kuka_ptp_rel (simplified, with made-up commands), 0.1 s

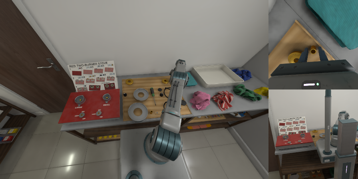R joints 28 78 -7 34 8 69 6, 684 -355 33, 0 1 -100, -61 -79 -1, 35. Torso joints 554. Base. Camera 0 143 760, 63 -6 -78, -9 -100 0

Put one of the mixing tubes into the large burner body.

PTP_REL {A1 0.01, A2 0.00, A3 0.00, A4 -0.10, A5 0.00, A6 0.15, A7 0.01}
GRIP(0.4)
